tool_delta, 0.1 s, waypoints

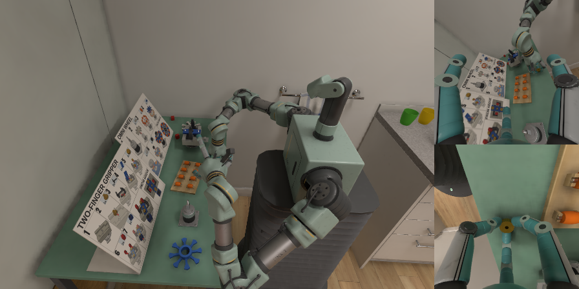R 21 895 946, 0 100 0, -76 0 64, 20, tips 0 -18 146, 16 9 146, -15 9 146. L -16 590 671, -17 23 96, 98 13 14, 142, tips 0 82 147, 71 -41 147, -71 -41 147. Base. Camera 1711, 2 62 78, 100 -3 0

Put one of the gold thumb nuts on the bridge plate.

R500500500500500500486t500508496i490494495m510494495 L500500500500500500500 B500500499
